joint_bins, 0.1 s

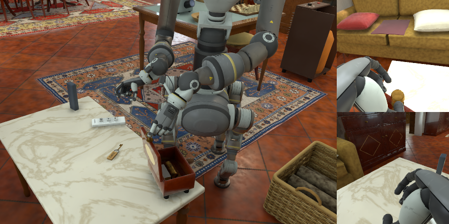R joints -8 6 2 119 -47 -70 137, 419 -366 221, 66 -23 -72, -33 -95 0, 24, tips 13 14 90, 13 64 91, 6 37 62, -8 34 56, -18 33 50. L joints 80 -5 -85 54 41 -36 74, 675 -228 261, -16 -51 -85, -98 17 8, 22, tips 14 -15 91, 14 -63 91, 5 -37 62, -8 -34 55, -18 -33 49. Torso joints 167. Camera 1453 -148 819, -85 -3 -53, -6 100 5

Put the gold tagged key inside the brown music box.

128 128 128 129 128 128 128 74 128 128 128 128 128 128 128 128 128 128 128 128 128 128 128 127 144 132 156 115 117 145 73 128 128 128 128 128 128 128 128 128 128 128 129 128 128 128 127
